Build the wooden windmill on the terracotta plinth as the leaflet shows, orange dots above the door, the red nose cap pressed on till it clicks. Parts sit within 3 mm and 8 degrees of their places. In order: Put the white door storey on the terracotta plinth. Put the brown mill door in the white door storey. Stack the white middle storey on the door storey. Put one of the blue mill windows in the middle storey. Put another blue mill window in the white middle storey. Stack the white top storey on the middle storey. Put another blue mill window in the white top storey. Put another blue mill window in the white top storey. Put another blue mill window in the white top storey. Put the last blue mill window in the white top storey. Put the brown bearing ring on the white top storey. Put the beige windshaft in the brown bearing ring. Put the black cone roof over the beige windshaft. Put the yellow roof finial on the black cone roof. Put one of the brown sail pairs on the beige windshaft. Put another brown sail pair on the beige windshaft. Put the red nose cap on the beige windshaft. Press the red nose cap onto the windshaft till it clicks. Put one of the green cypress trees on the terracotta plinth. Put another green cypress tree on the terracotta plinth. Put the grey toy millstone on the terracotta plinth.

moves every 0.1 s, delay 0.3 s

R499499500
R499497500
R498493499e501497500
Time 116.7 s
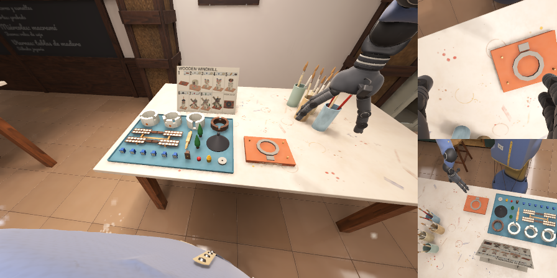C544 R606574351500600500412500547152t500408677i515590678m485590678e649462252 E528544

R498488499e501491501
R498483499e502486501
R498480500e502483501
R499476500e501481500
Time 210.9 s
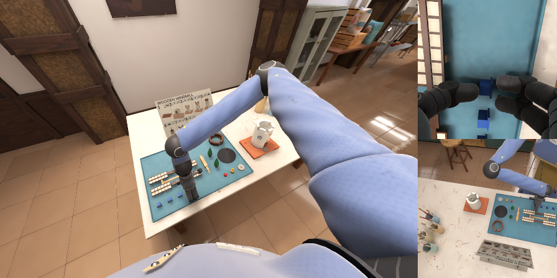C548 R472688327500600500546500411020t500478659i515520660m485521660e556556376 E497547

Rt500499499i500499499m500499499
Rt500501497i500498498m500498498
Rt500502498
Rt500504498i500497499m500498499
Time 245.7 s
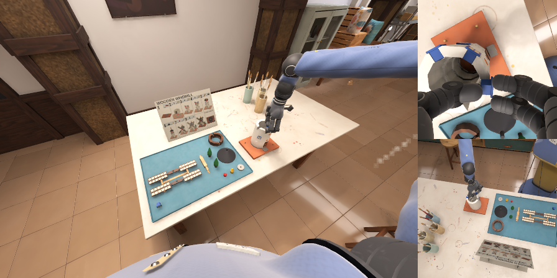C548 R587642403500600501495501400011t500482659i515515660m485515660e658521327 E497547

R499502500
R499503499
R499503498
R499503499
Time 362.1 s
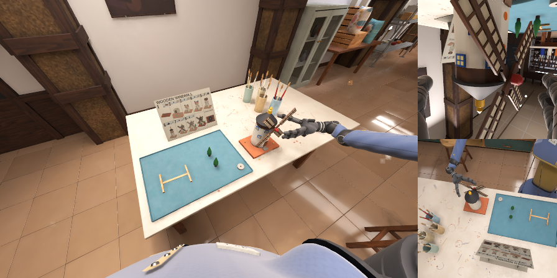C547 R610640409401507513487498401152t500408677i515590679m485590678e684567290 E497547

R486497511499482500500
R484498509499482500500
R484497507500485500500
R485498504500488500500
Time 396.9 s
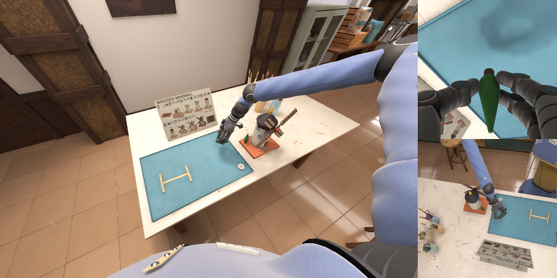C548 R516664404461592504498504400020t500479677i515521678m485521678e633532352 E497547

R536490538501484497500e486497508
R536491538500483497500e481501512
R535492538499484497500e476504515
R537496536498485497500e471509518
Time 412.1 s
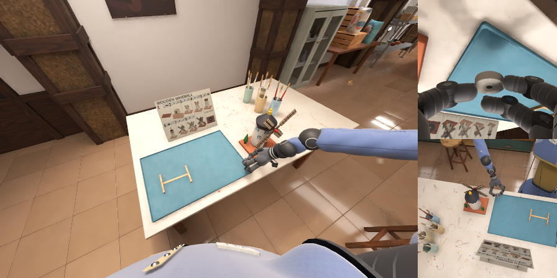C547 R556673365449581528446495416017t500476659i515528660m485503657e686557289 E497547

R551502520
R549504523501501500500
R547506526500501501500
R546507529499502502500
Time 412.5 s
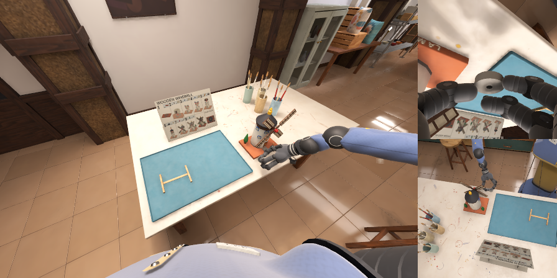C547 R579669369449580531446499416017t500476659i515528660m485503657e692555270 E497547

R544507530497502502500e498498510
R543508531497502502500e496497517
R541508534497501502500
R534509533497500501500
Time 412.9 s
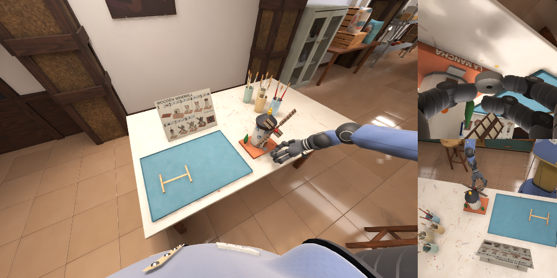C547 R600672381448579531445497416017t500476659i515528660m485503657e693556266 E497547

R523509532498500499500
R505507531500498495500
R490505528502497493500
R482503525502497494500
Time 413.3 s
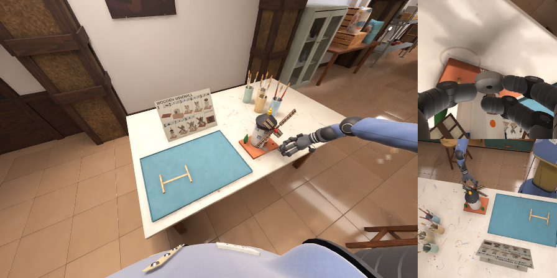C547 R617677395445579527445490417017t500476659i515528660m485503657e690555276 E497547

R482501521e488498531
R489500513501500498500e492500518
Re497500506
hold
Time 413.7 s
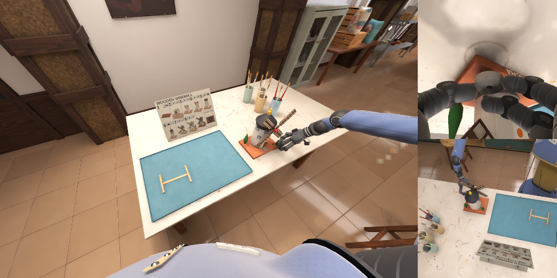C547 R616680408449582526448495415017t500476659i515528660m485503657e685556289 E497547

hold
hold
hold
R497499501
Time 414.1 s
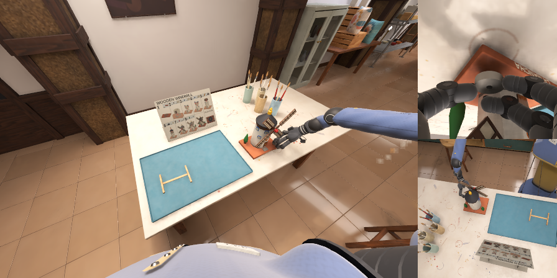C547 R614680411450583527448496415017t500476659i515528660m485503657e684554293 E497547

R495499502
R495499502
R495499501
R497500500
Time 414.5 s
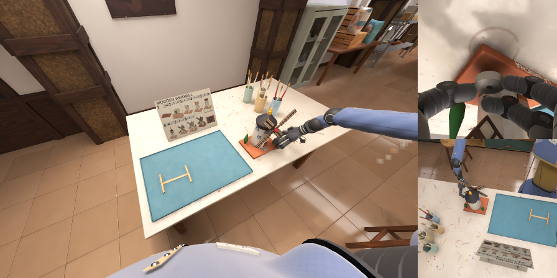C547 R614680412451583527448496415017t500476659i515528660m485503657e683555294 E497547

hold
hold
R499498500
hold
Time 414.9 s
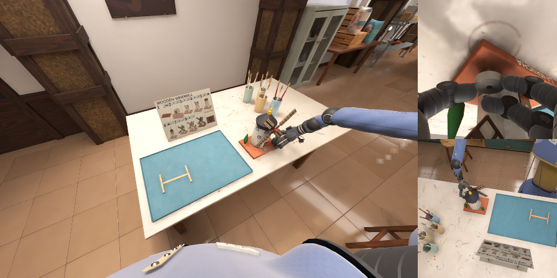C547 R612681413451583526448496415017t500476659i515528660m485503657e683555295 E497547

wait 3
R499498498
R499497498
hold
hold
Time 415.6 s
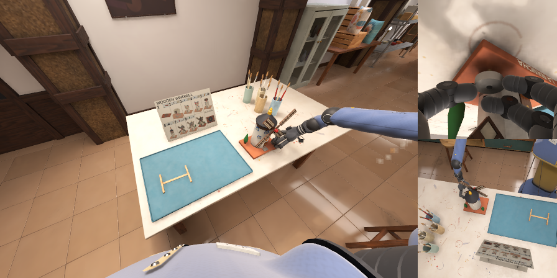C547 R612681413451583527448496415017t500476659i515528660m485503657e683555296 E497547

hold
R499499499
R499500499500499501500
R499500499
R499500500
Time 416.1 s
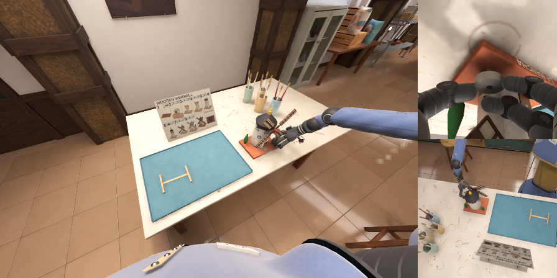C547 R612681413451583527448496415017t500476659i515528660m485503657e683555295 E497547

R499501499
R499501499
R500501499
R500501499
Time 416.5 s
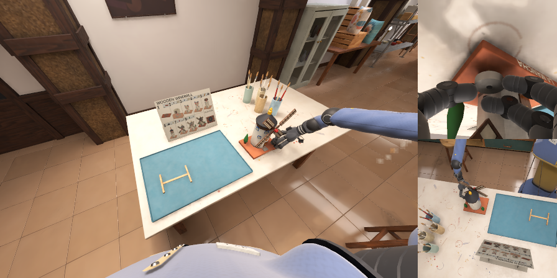C547 R612682413449582526449496414017t500476659i515528660m485503657e683555296 E497547

R499502499
R499503499
R499504499
R499504499
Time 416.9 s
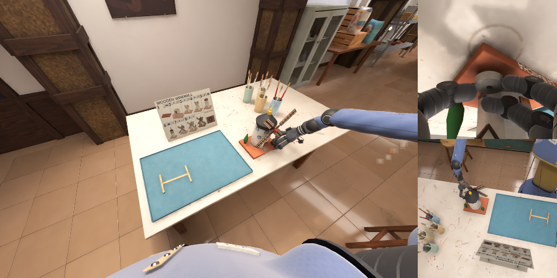C547 R612683413449582526449496414017t500476659i515528660m485503657e682556296 E497547

R499502499
hold
hold
Rt500503499i500495499
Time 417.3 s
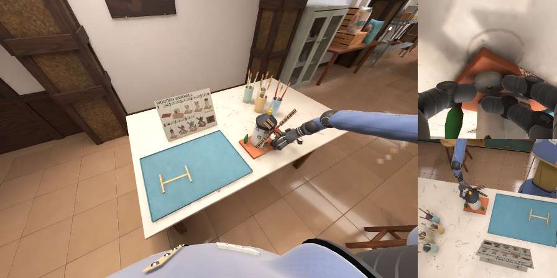C547 R612685413449582526449495414017t500476659i515528660m485503657e682557297 E497547

Rt500501500i500499500
Rt500498500i500502500m500502500
Rt500497500i500503500m500503500
Rt500495500i500505500m500505500
Rt500492500i500509504m500515501
Rt500492501i500509507m500522502
Rt500495501i500505504
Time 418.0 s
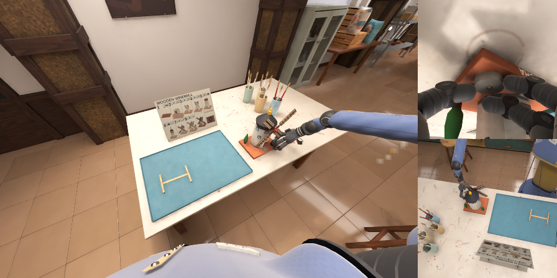C547 R612686413449582526449495414021t500474659i515530661m485504657e682557297 E497547

Rt500499500i500504503m500516502
Ri500504501
Rt500501499
Ri500505501
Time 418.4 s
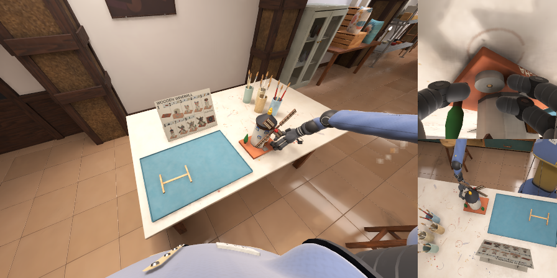C547 R612685413449582526449495414041t500466660i515535664m485524659e682557297 E497547

Ri500505502
hold
Ri500505502
R499497498i500505503
R500491498i500506503
R504486493
R511485484i500497497
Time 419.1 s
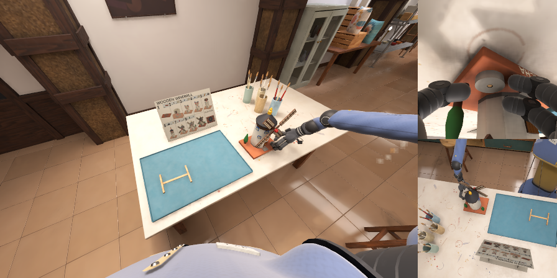C547 R612685413449582526449495414044t500467659i515536664m485531660e682557297 E497547

R519486477499501500500i500493494
R525487474499501501500i500491494
R531487475499501501500
R537486478500502500500i500496498
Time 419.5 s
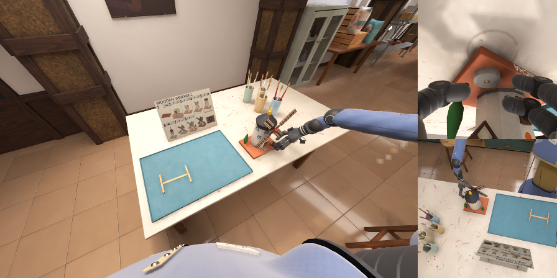C548 R615681409450582526448496414047t500467659i515541666m485531660e684555291 E497547

R535485483
R529487487500498500500
R518491493500497500500
R506495497
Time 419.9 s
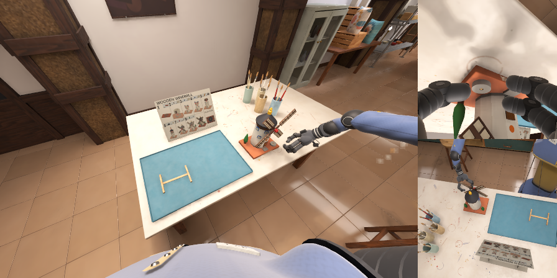C547 R628676400450582527446495416042t500467659i515533660m485531660e690554277 E497547

hold
R499498499
hold
hold
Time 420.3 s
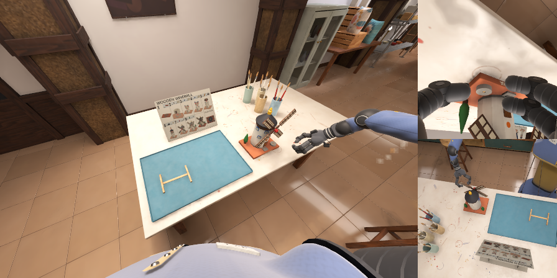C547 R637672396449582526448495415042t500467659i515532660m485531660e691554271 E497547

hold
hold
hold
hold
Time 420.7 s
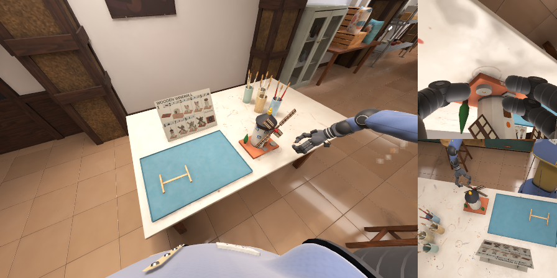C547 R637672396449582526448495415042t500467659i515532660m485531660e691554271 E497547

hold
hold
hold
hold
